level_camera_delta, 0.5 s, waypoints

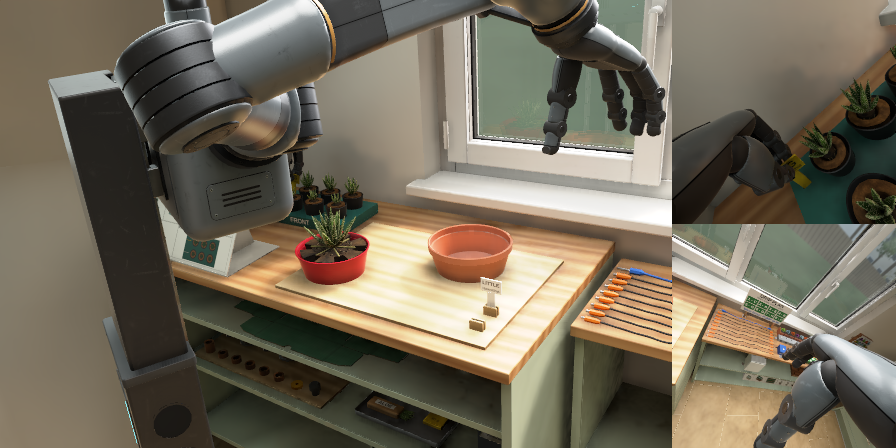R 272 230 745, 0 100 0, 90 0 44, 96, tips 17 -13 122, 29 106 123, 6 107 125, -18 107 121. L -191 621 1877, 1 99 11, -67 9 -74, 0, tips 16 -38 123, 24 -53 124, 6 -51 124, -14 -43 56. Base. Camera 1520, -4 39 92, 99 10 0

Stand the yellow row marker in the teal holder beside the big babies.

R500500500t500500500i500500500m500500500r500500500 L494507504493500490500t502481492i499510496m500509495r500500500 B500500500
